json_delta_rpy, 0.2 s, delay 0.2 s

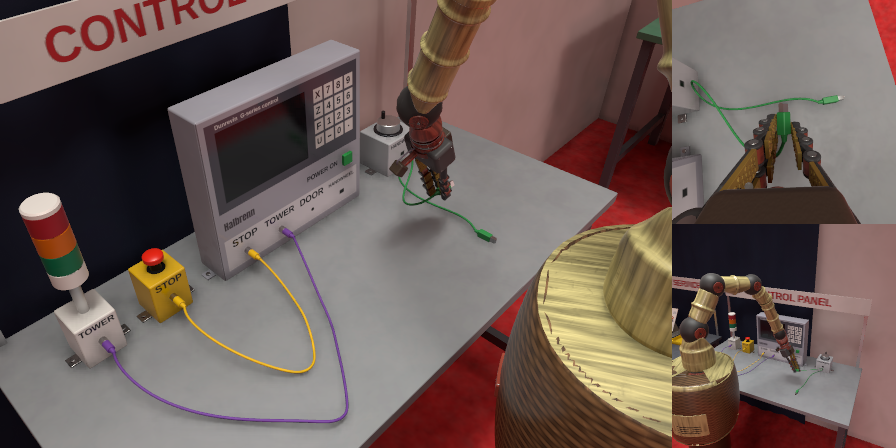R 395 -509 971, -12 -40 -91, -85 51 -11, 19. Base. Camera 222 556 1735, 28 -72 -63, -94 -35 -2

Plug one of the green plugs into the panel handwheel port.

{"arm": {"position": {"x": 15.4, "y": 2.8, "z": -2.6}, "rotation": {"roll": -1.6, "pitch": 5.5, "yaw": 9.3}, "grip": 0.00}}
